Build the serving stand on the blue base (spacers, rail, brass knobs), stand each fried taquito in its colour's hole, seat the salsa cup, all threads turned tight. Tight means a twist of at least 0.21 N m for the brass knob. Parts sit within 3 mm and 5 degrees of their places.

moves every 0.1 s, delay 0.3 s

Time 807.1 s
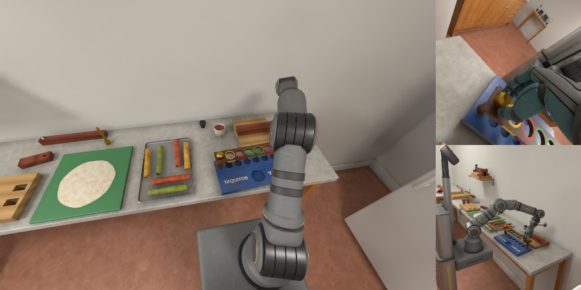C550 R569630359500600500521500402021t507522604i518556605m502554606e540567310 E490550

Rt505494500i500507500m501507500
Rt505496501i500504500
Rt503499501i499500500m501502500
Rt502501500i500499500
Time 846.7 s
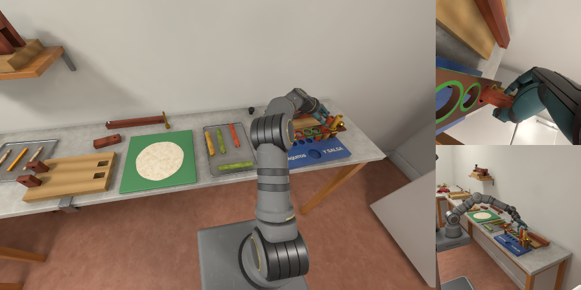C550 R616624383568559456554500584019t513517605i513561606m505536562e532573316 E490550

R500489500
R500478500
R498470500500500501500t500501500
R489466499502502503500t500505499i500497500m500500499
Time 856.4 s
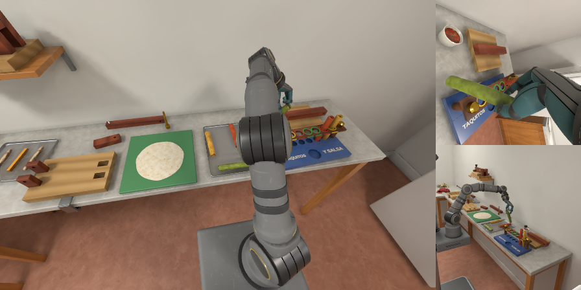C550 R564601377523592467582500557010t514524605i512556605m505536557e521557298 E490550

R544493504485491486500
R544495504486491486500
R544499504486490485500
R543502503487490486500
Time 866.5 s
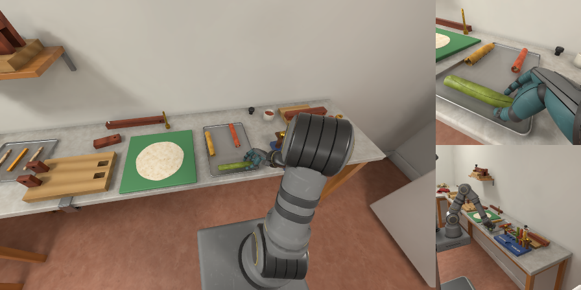C550 R530652348442581490484500599018t512518605i513560606m505536562e538551290 E490550

hold
Rt500506500i500493500
Rt500500499i500495499
Rt501506498i501494498
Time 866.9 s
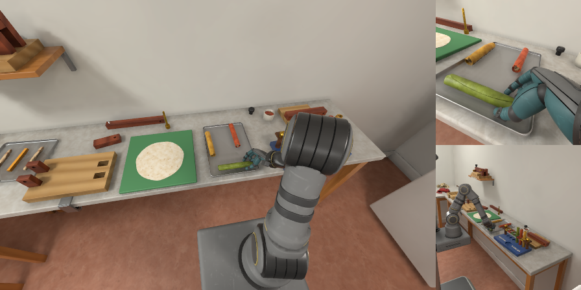C550 R529652348442581490483500599016t512519605i513559606m505536562e538552290 E490550

Rt501508498i501494498m500500498
R500498500m500500497
R500495500t500506499i500496499
R500488501m500500498
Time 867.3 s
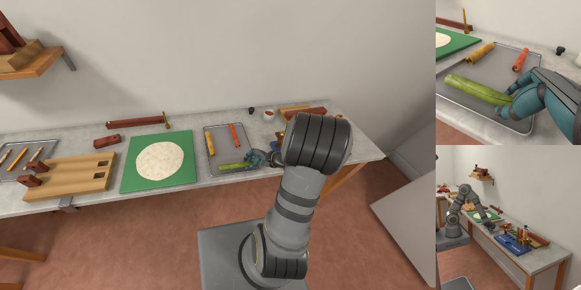C550 R529652348442581490483500599012t512521605i513554606m505536562e538552290 E490550

R500479501i501495499m500501498
R499470500
R497461500
R496455499
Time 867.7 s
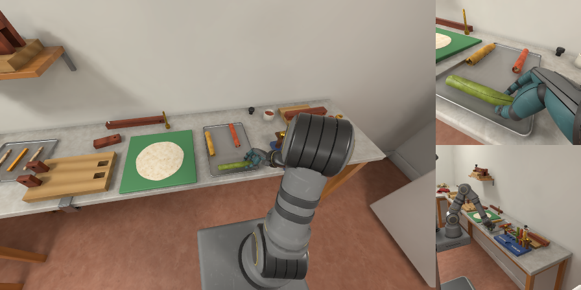C550 R529651348442581490483500599011t512522605i513555605m506536559e538551289 E490550

R495450500
R495452499
R495456500t501506499
R496466500
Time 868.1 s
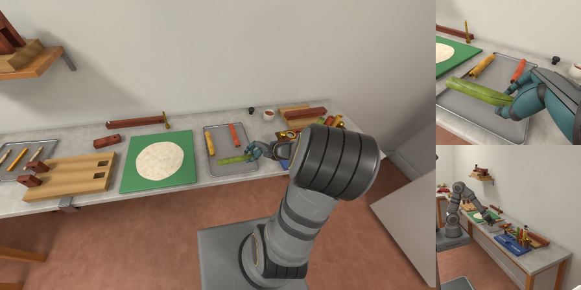C550 R528638348442581490483500599011t512522605i513555606m506537557e537547277 E490550

R498476500m500500499
R499486500
R500493501
hold
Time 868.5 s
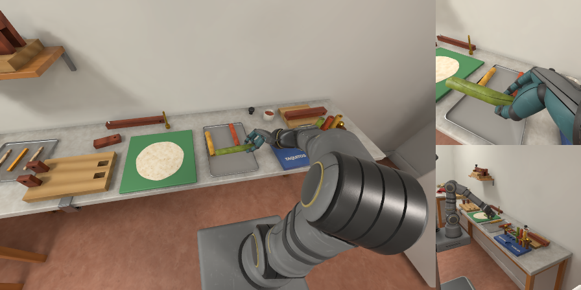C550 R527622347442581490483500599011t512523605i513555606m506537557e537545264 E490550

hold
hold
hold
R506497503501502496500
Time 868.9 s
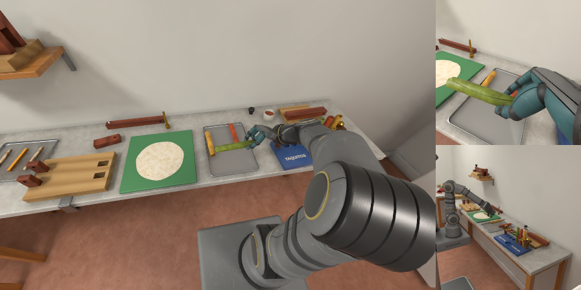C550 R526618347442581490483500599011t512523605i513555606m506537556e537545261 E490550

R511493506501504492500
R519487509502506487500
R524484511502508483500
R527482512502509481500
R527482513501509480500
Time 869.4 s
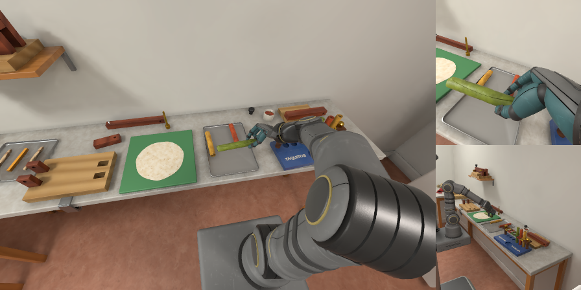C550 R529617348447584493486500599011t512523605i513555606m506537556e537545260 E490550

R527482513500509480500
R528482514500509480500
R528482514499509480500
R527483513499509480500
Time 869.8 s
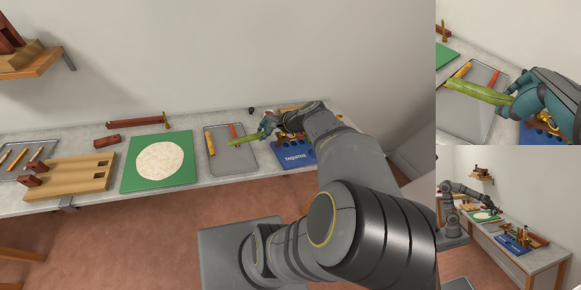C550 R539611353467594499497500600011t512523605i513555606m506537556e536546256 E490550

R527483514498509480500
R527483514498509480500
R528483514497509480500
R528484514497509480500
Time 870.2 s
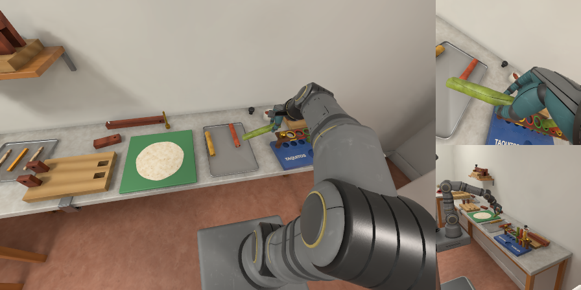C550 R549605357491600500508500600011t512523605i513555606m506537556e534546256 E490550

R528484514496509480500
R527484514496509481500
R527483514495509481500
R528484514495509481500
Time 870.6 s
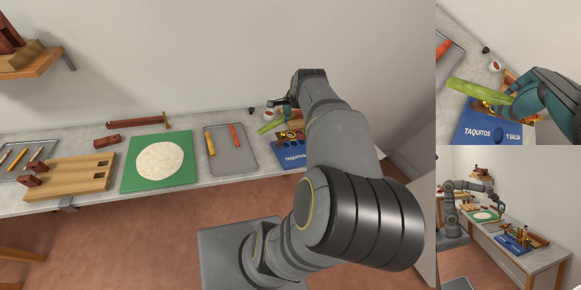C550 R560599362516599496519500598011t512523605i513555606m506537556e533545261 E490550

R528487515494509480500
R528492515493509481500
R528498515492509481500
R528504515492509481500
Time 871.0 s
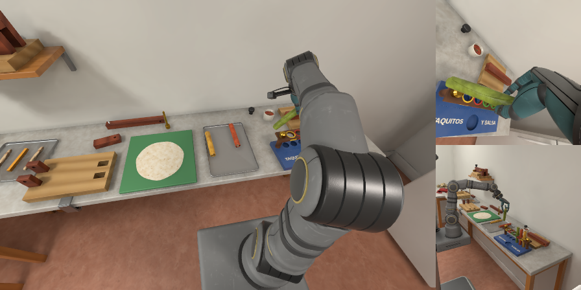C550 R571593367537592488530501595011t512523605i513555606m506537556e534546269 E490550

R528509515492509481500
R528511515492508482500
R528512515491508482500t502506499
R527512514491508483500
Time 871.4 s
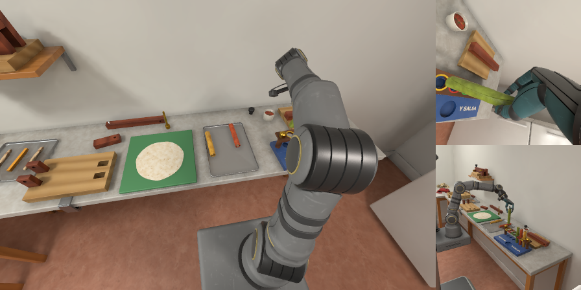C550 R581592372555579474541501591011t512523605i513555606m506537556e537548280 E490550

R522510511493507487500
R515506507495505491500
R508503503
hold
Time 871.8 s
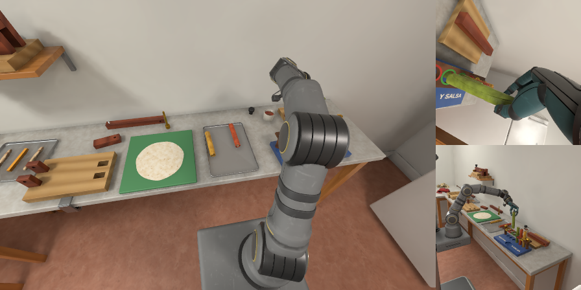C550 R592596376567562460551501586011t514523605i513555606m506537556e538553293 E490550

Rt499505499m500500501
hold
hold
R502502501499500500500
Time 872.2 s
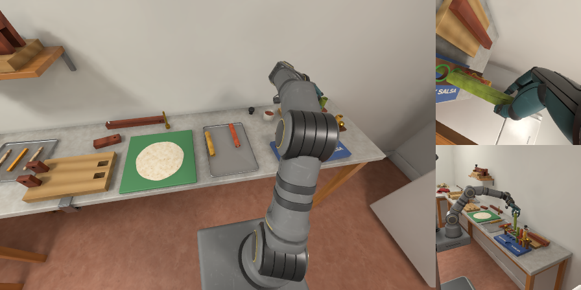C550 R595597378569557456554501584011t514523605i513555606m506537556e539556298 E490550

R503505501499500501500
R505509501498500503500
R506512501498500503500
R505509501498500502500
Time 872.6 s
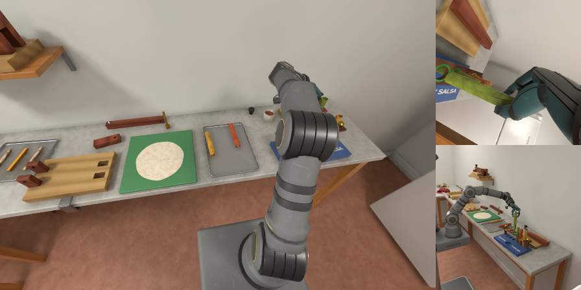C550 R595597378569557455554501584011t513523605i513555606m506537557e539556299 E490550

R502505501499500501500
hold
hold
hold
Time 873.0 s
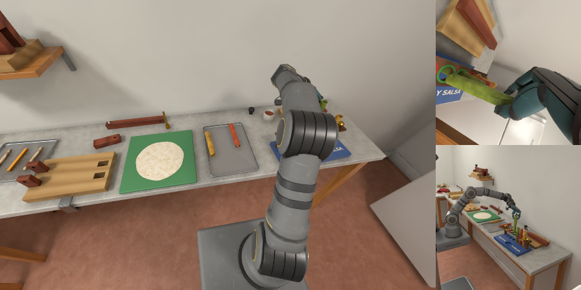C550 R596601378568558454554505584011t513523605i513555606m506537557e540558300 E490550

R500504500502500500500
R500511500503500500500
R500523500503500500500
R501534500
